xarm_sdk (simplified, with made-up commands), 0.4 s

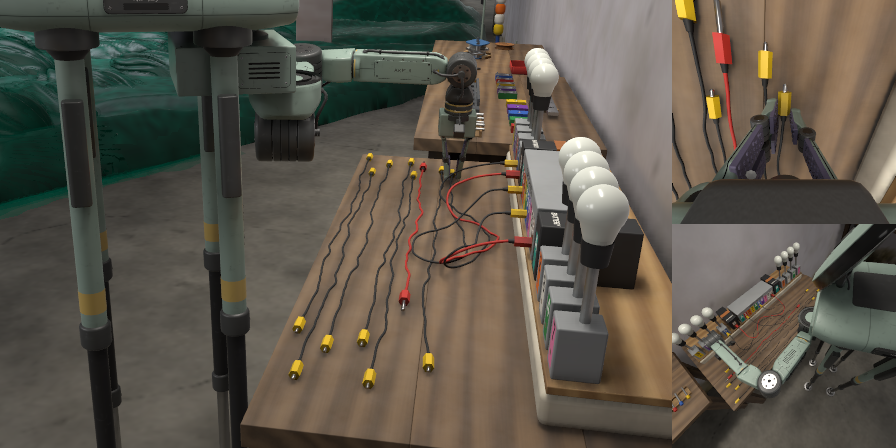R 684 247 27, 3 9 -100, 94 -34 0, 14. Base. Camera -55 -1389 588, 25 90 -37, 97 -26 2
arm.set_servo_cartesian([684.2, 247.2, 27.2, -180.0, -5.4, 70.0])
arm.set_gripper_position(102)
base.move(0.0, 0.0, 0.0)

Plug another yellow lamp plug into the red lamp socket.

arm.set_servo_cartesian([684.3, 237.0, 58.7, -180.1, -5.6, 59.8])
arm.set_gripper_position(0)
base.move(0.1, -0.1, 0.0)
